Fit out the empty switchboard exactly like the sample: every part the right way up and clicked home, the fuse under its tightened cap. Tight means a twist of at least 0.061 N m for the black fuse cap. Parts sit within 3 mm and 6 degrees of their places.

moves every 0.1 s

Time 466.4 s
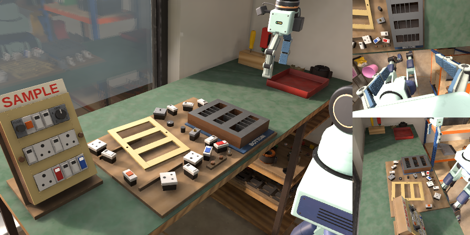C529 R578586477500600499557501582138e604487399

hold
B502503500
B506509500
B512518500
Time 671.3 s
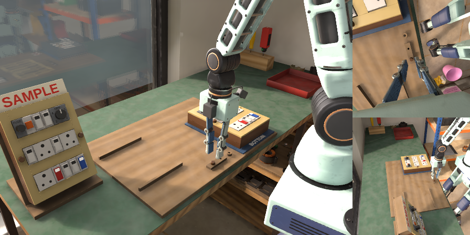C529 R532637442501600499570499429026e559492405

R500515500
R500516500
R500512500
R500508500
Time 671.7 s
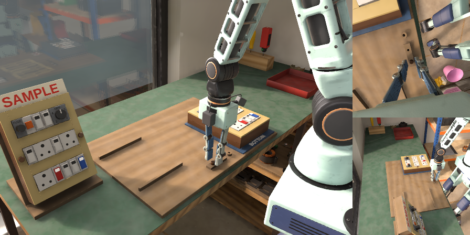C529 R532643442501600499570499429026e553495409

R500504500
hold
hold
hold
R500500500500501500482
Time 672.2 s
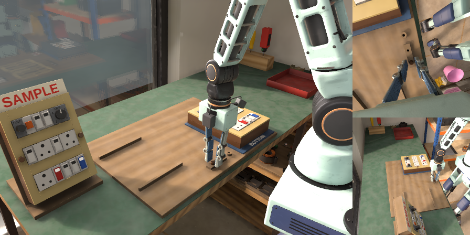C529 R532644442501600500570499429026e553495409

hold
hold
hold
hold
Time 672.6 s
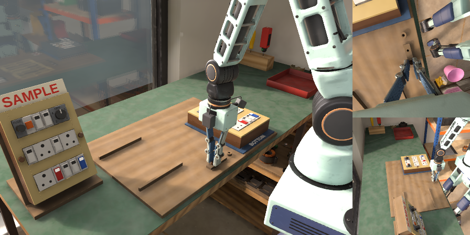C529 R532644442501600499569499428013e553495409

hold
R500499500500500500495
R500497500
R500490500
R500481500
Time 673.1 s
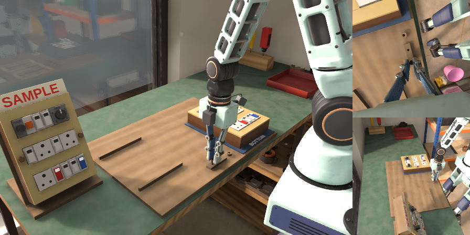C529 R532641442501600499569499428013e554494408

R500472500
R500464501
R504464507
R508469516
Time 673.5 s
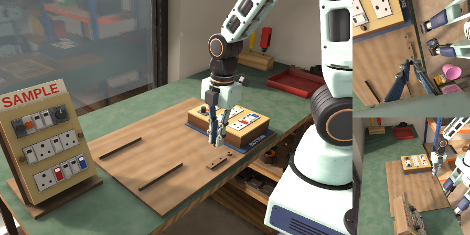C529 R533626444500600500570500428013e568489401

R513479529
R518490543
R522498551
R525501556
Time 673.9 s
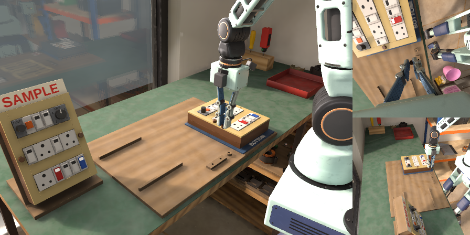C529 R542622463500600498569499428013e568490405

R525502557
R525502557
R525502557
R524501556
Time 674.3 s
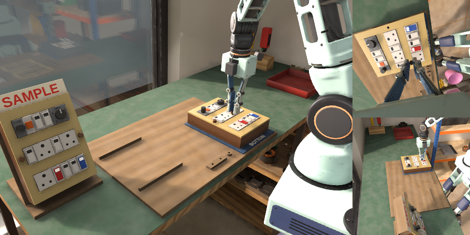C529 R553623488500600498569498428013e560495420

R524502555
R524503554
R521505547
R516510537
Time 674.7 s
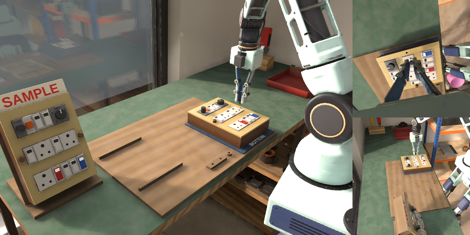C529 R563624508501600498569498428013e558504437

R510513523
R504513511
R501509503
R500505500
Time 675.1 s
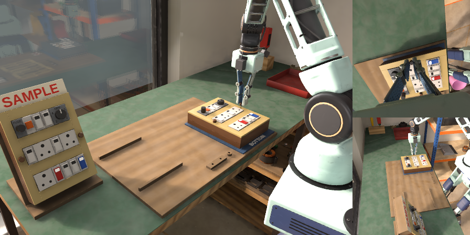C529 R565629514501600499570499428013e557509443

R500502500
hold
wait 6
R500501500
R500502500
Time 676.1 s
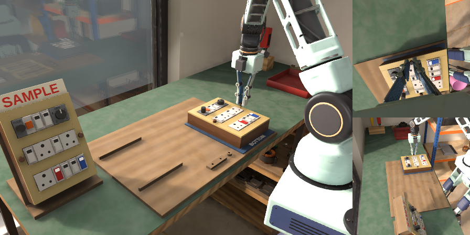C529 R565630514501600499569499428013e557509444

R500505500
R500508500
R500509500
R500508501
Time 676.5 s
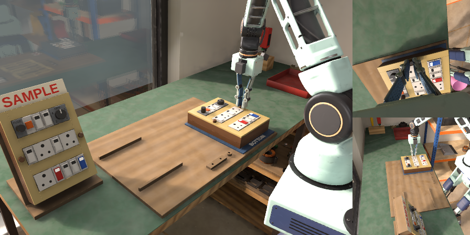C529 R565632514501600499569499428013e557510445

R500508501501499500500
R500509501
R500509501500500500500
hold
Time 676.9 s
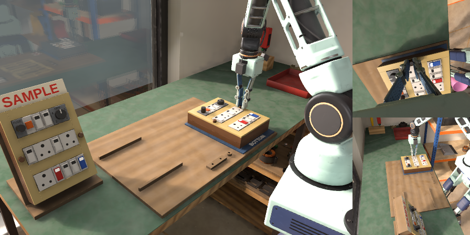C529 R566633514500600500570500429013e557510445

hold
R500505501
R500502501
R500499501
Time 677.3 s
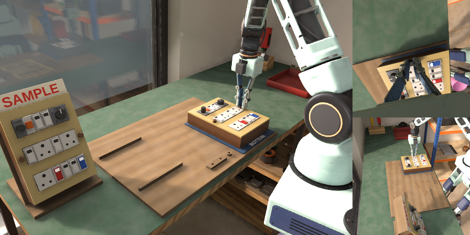C529 R566633514500600500570500429013e557510445

R500497501
R500496501
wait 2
R500498501
R500500501
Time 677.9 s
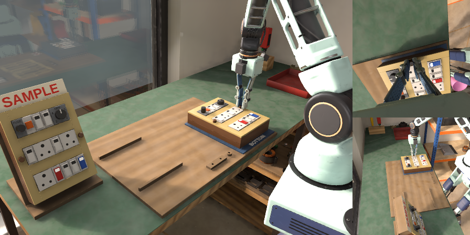C529 R566633514500600500570500429013e557510445

hold
R500500501500500500510
hold
hold
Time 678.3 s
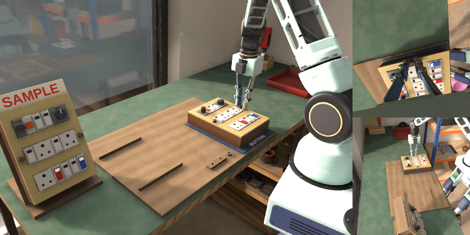C529 R566633515500600500570500429023e557510445

hold
hold
R499498499
R499493499
R500485499
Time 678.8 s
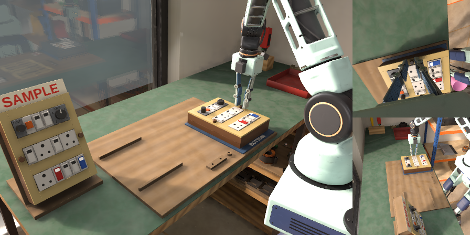C529 R565631514500600500570500428023e558509444

R499477498500500500540
R495472495500500500540
R491469491500500500540
R487468486500500500540
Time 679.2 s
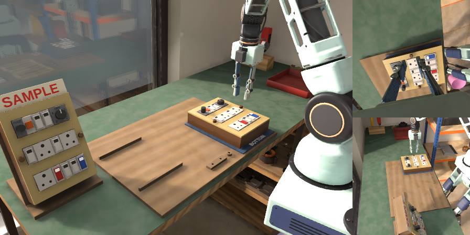C529 R563619512500600500570500429040e559504437

R484468483500500500540
R483470483500500500540
R485475485499500500540
R490482490499500500538
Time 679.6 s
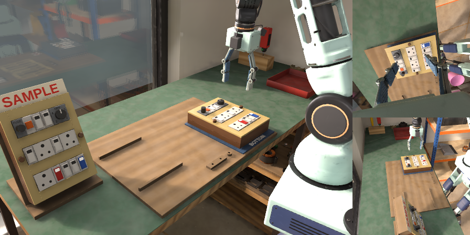C529 R556606505500600501570501429097e561498426

R495490494
R498496497
hold
hold
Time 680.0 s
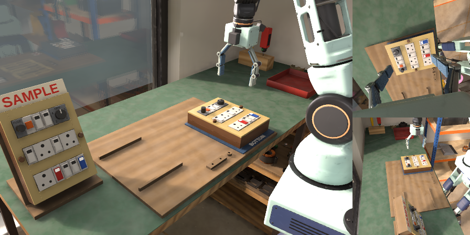C529 R555604504500600500570500429120e562496424

hold
hold
hold
hold
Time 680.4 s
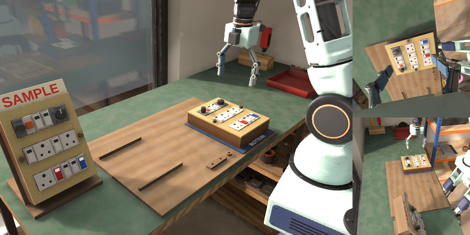C529 R555604504500600500570500429120e562497424

hold
hold
hold
hold
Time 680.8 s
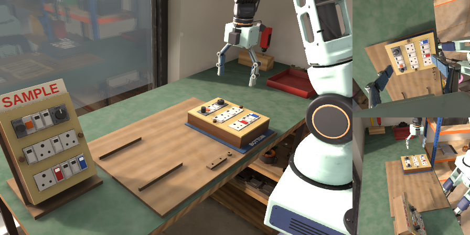C529 R555604504500600500570500429120e562497424

done
